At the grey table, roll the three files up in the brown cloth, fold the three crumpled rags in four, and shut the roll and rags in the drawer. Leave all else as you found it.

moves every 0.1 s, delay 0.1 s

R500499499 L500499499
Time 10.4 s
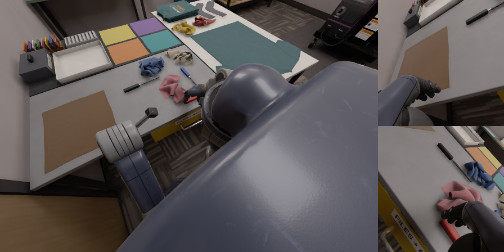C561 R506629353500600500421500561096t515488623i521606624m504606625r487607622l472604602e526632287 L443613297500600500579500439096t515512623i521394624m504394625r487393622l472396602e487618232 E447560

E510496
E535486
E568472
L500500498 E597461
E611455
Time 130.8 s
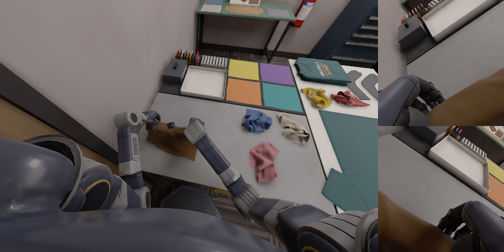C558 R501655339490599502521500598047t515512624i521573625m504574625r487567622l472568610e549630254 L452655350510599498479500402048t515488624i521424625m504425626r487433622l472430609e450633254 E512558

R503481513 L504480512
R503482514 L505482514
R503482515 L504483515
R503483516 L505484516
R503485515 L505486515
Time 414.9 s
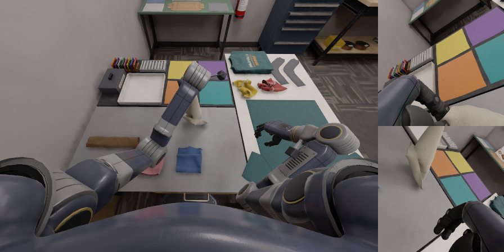C560 R579633309500600500451500587032t515524624i524570625m506570625r490540566l479539559e554632251 L500618362500600504523504403000t515463625i526452625m508451626r490457556l478458551e463616290 E500560

L488481498506504501500
L488481498506504501500
L488481498506504501500
L488481498506504501500
L488481498506504501500
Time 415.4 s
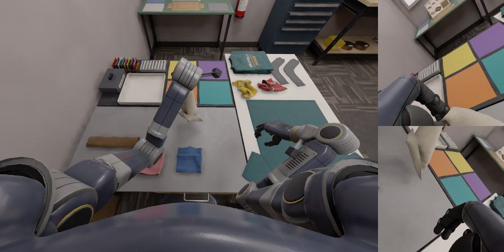C560 R579633309500600500451500587032t515524624i524570625m506570625r490540566l479539559e554632251 L494608362499599515516515402000t515463625i526452625m508451626r490457556l478458551e460617290 E500560

L488480498506504500500
L488480498506504500500
L488481498506504501500
L488481498506505501500
L488481498507505501500
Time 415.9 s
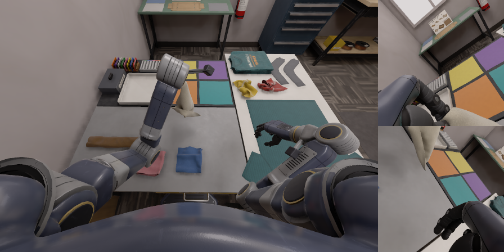C560 R579633309500600500451500587032t515524624i524570625m506570625r490540566l479539559e554632251 L488597362499597526508526404000t515463625i526452625m508451626r490457556l478458551e457617291 E500560

L488481498507504501500
L490483498505503501500
L491485499504503500500
L493489499504502500500
L495493498503501500500
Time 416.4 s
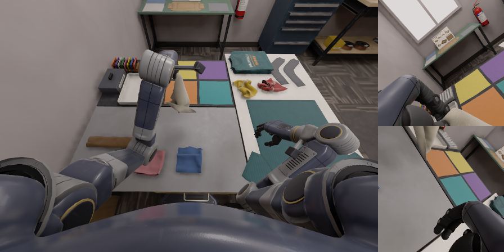C560 R579633309500600500451500587032t515524624i524570625m506570625r490540566l479539559e554632251 L483588362500593536501536407000t515463625i526452625m508451626r490457556l478458551e454617292 E500560

L497496498501501500500
hold
hold
hold
hold
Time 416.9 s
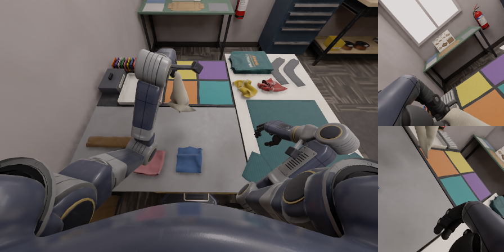C560 R579633309500600500451500587032t515524624i524570625m506570625r490540566l479539559e554632251 L482587362500593538500538407000t515463625i526452625m508451626r490457556l478458551e454617292 E500560

hold
hold
hold
hold
hold
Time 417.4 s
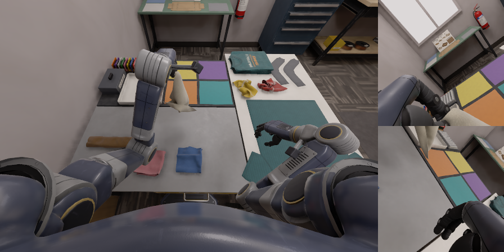C560 R579633309500600500451500587032t515524624i524570625m506570625r490540566l479539559e554632251 L482587362500593538500538407000t515463625i526452625m508451626r490457556l478458551e454617292 E500560

hold
hold
hold
hold
hold
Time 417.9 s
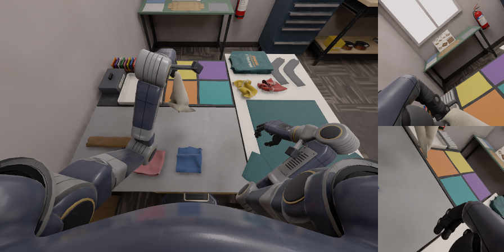C560 R579633309500600500451500587032t515524624i524570625m506570625r490540566l479539559e554632251 L482587362500593538500538407000t515463625i526452625m508451626r490457556l478458551e454617292 E500560

hold
hold
hold
hold
hold
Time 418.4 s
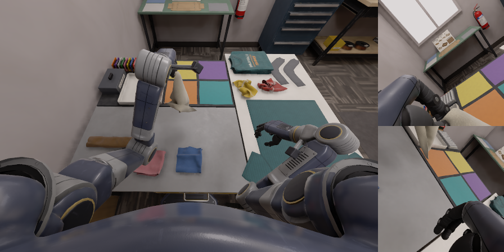C560 R579633309500600500451500587032t515524624i524570625m506570625r490540566l479539559e554632251 L482587362500593538500538407000t515463625i526452625m508451626r490457556l478458551e454617292 E500560

hold
R497499501500499501500
R493499504500499502500
R488500509499498504500
R484500514498497505500
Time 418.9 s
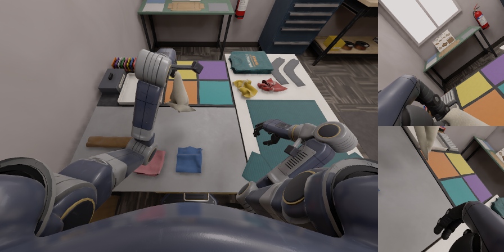C560 R577633311498600499450499586032t515524624i524570625m506570625r490540566l479539559e554632251 L482587362500593538500538407000t515463625i526452625m508451626r490457556l478458551e454617292 E500560

R481500517498497507500
R478500519498497508500
R477500520498496508500
R477500521497496508500
R477500521497496509500
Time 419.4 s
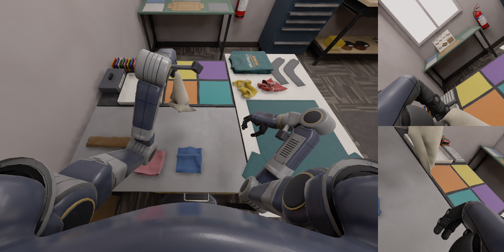C560 R566634321484598494444496583032t515524624i524570625m506570625r490540566l479539559e557632256 L482587362500593538500538407000t515463625i526452625m508451626r490457556l478458551e454617292 E500560

R477500520498496509500
R477500520498496509500
R477501520498496508500
R477501520498497508500
R477500520498497509500
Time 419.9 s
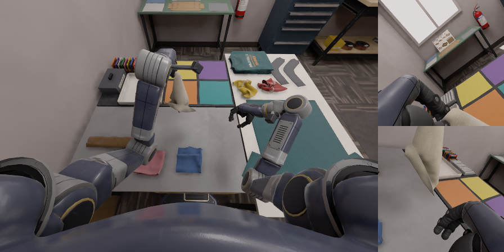C560 R552634333469594486438491578032t515524624i524570625m506570625r490540566l479539559e559630263 L482587362500593538500538407000t515463625i526452625m508451626r490457556l478458551e454617292 E500560

R477500520498496509500
R477501520498496508500
R479501518499497507500
R482500515499498506500
R488500510499498505500
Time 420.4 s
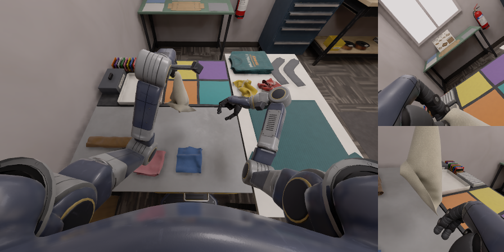C560 R540634344456587480435484574032t515524624i524570625m506570625r490540566l479539559e560627270 L482587362500593538500538407000t515463625i526452625m508451625r490457556l478458551e454617292 E500560

R492499506
R497499502500500501500
hold
hold
hold
R499500499 L499500499500501501500
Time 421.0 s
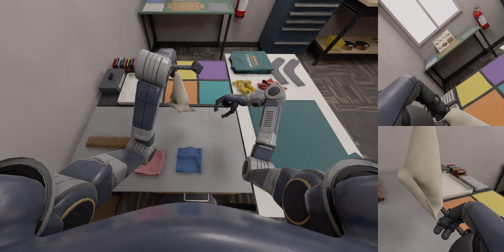C560 R537634347453585478435483574032t515524624i524570625m506570625r490540566l479539559e560626273 L482587362500593538500538407000t515463625i526452625m508451625r490457556l478458551e454617292 E500560

L499500499500503501500
L499499498500505502500
L499499498501507503500
L499500498501509503500
L499500498500511504500
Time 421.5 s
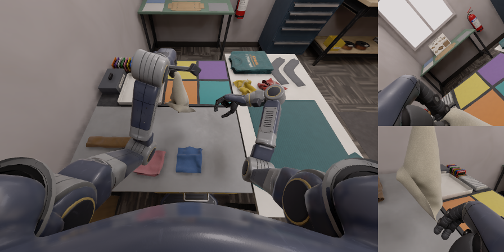C560 R537635347453585478435483574032t515524624i524570625m506570625r490540566l479539559e560626273 L482587362500593538492538408000t515463625i526452625m508451625r490457556l478458551e453617292 E500560

L499499498500511504500
L498499498500511504500
L498500498500511504500
L499500498500511505500
L499499498500511505500
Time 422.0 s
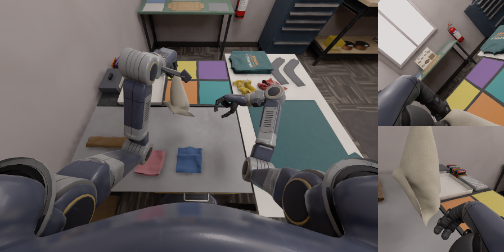C560 R537635347453585478435483574032t515524624i524570625m506570625r490540566l479539559e560626273 L481587361501593538470536412000t515463625i526452625m508451625r490457556l478458551e450617292 E500560

L499499499500511504500
L498500499500511504500
L499500498500511504500
L499500498500511504500
L499500498500511504500
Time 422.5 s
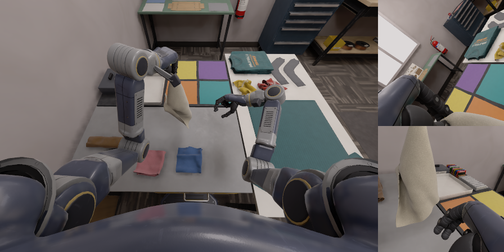C560 R537635347453585478435483574032t515524624i524570625m506570625r490540566l479539559e561626273 L481587361500593538449532421000t515463625i526452625m508451625r490457556l478458551e447616293 E500560

L499500498500511504500
L499499498500511504500
L499499498500511504500
L498500498500511505500
L498500498500511505500
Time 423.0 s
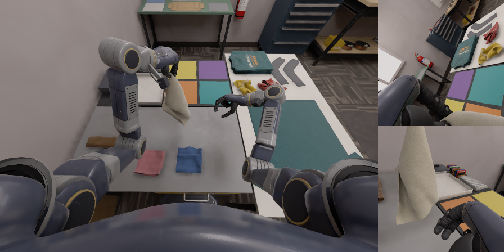C560 R537635347453585478435483574032t515524624i524570625m506570625r490540566l479539559e561626273 L481587361501593538430527434000t515463625i526452625m508451625r490457556l478458551e444614295 E500560

L499500498500511504500
L499500498500511504500
L499499498500511504500
L499499499500511504500
L499500498500511504500
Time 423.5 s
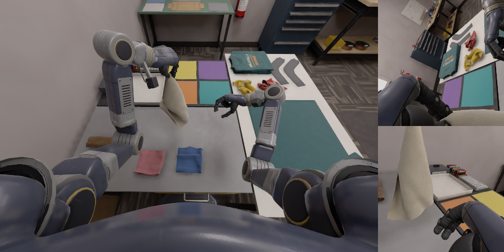C560 R537635347453585478435483574032t515524624i524570625m506570625r490540566l479539559e561626273 L480588360501593538416521450000t515463625i526452625m508451625r490457556l478458551e442612298 E500560

L499500498500511505500
L499500498500511505500
L499500498500511504500
L499499498500511504500
L499500498500511504500
